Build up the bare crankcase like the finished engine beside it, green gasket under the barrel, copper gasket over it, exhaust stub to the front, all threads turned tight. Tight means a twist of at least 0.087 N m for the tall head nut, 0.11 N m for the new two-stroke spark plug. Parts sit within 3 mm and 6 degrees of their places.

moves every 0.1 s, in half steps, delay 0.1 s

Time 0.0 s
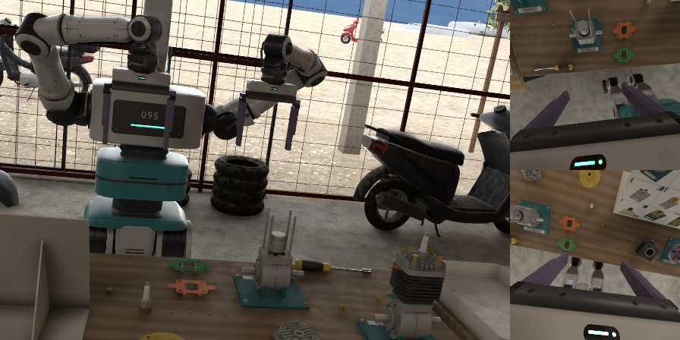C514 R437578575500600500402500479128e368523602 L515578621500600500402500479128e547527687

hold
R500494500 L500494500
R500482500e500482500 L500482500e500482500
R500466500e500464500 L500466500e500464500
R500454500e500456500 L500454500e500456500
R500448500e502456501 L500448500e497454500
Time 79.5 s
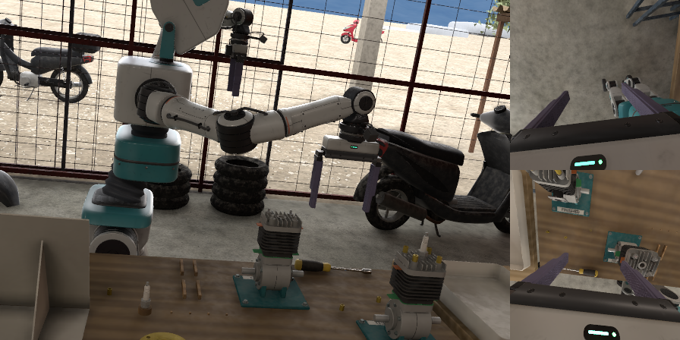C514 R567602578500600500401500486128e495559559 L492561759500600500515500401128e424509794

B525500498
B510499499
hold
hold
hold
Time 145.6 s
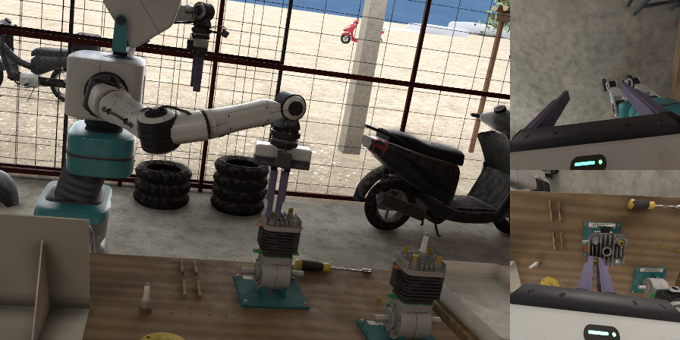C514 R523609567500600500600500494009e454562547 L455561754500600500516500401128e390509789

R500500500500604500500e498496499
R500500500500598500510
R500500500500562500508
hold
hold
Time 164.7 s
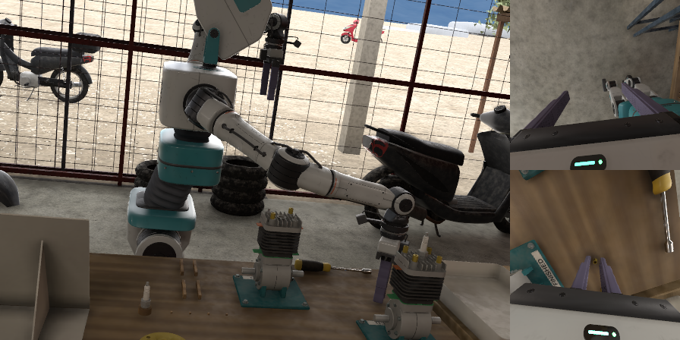C514 R601660580500600500538500592022e528579569 L520561764500600500516500401128e456509800

hold
hold
R500500500500500500478
hold
hold
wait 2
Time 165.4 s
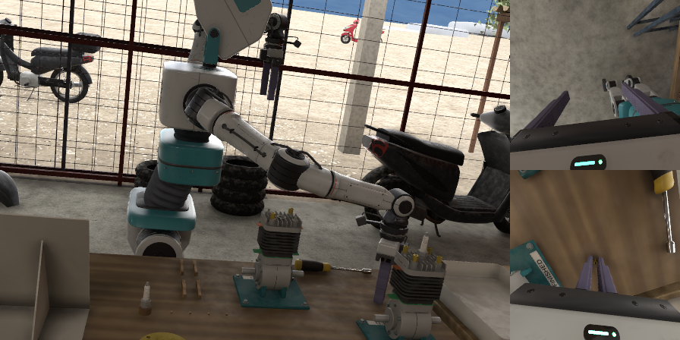C514 R601661580500600500538501592010e528579569 L520561764500600500516500401128e456509800

hold
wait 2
R499482502500498500500
R493460502500494500500
R473442501500476500500
R451432503500454500500
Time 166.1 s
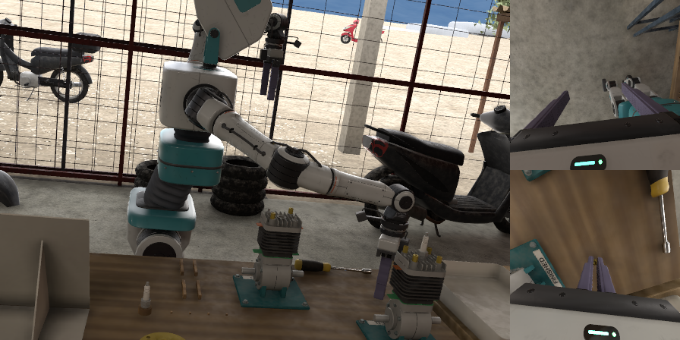C514 R600657580500600499536501593009e527577568 L520561764500600500516500401128e456509800

R435426503502436501500
R426424503500424503500
R422422505500418503500
R422422505500418503500
R422422505502418504500
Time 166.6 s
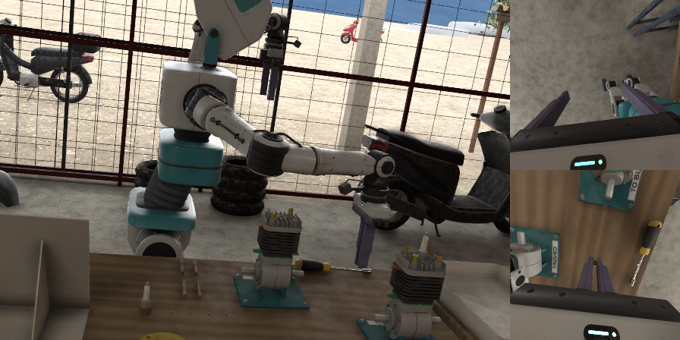C514 R583637581501600499476502597009e512568554 L520561764500600500516500401128e456509800

R421422504502418504500
R421422504500420503500
R422424505500420503500
R425424505500420503500
R428428505500424503500
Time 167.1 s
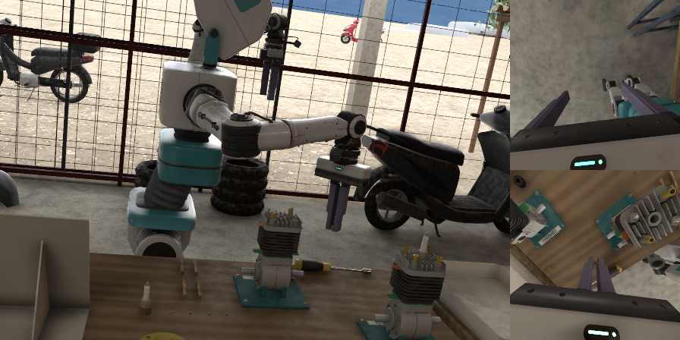C514 R561615582501600499415501552009e496559546 L520561764500600500516500401128e456509800

R439440504500442503500
R456456502500462503500
R477476502500482503500
hold
R500500500502500501500
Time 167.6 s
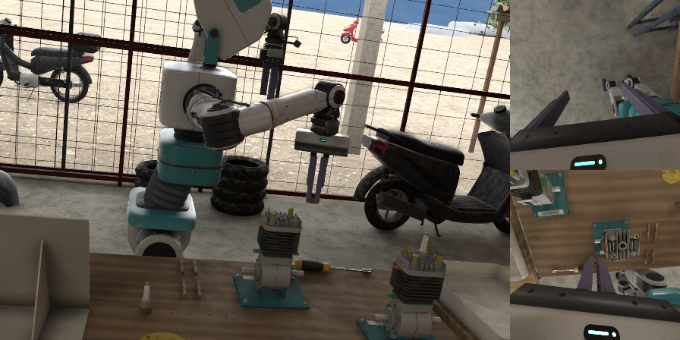C514 R547601583501600499400501509009e487555544 L520561764500600500516500401128e456509800

hold
hold
B499500500
B493500500
B482500500
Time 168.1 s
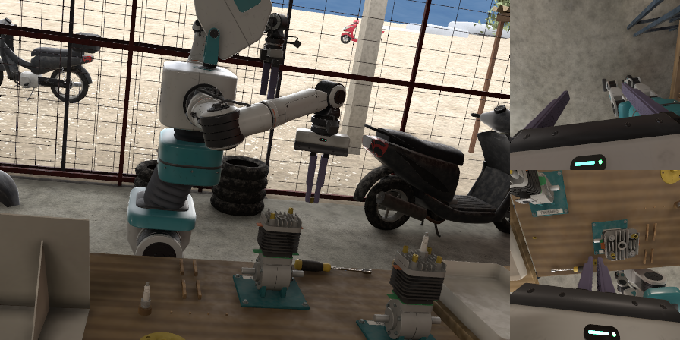C514 R547601583500600500400500509009e487555544 L520561764500600500516500401128e456509800

B470500501
B459500501
B450500501
B443500501
B439500501
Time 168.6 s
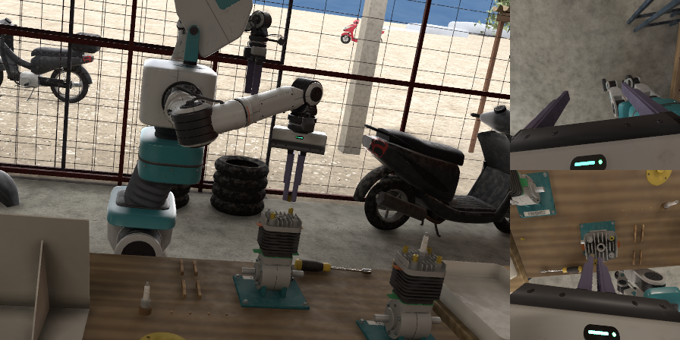C514 R530601580500600500400500508009e470555541 L502561762500600500516500401128e438509797

B437500501
B438500501
B442500501
B448500500
B456500500
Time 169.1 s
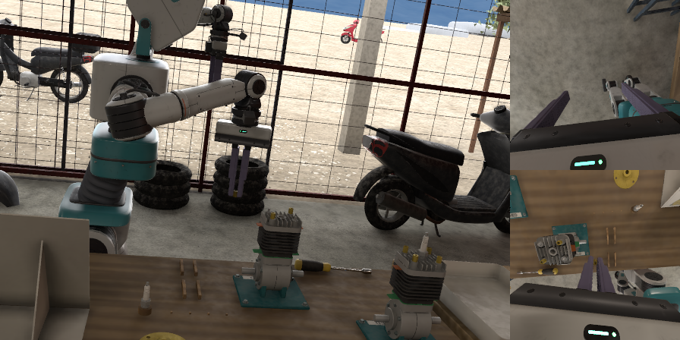C514 R496601575500600500400500508009e436555536 L468561756500600500516500401128e403509791

B466500501
B477500501
B489500500
hold
hold
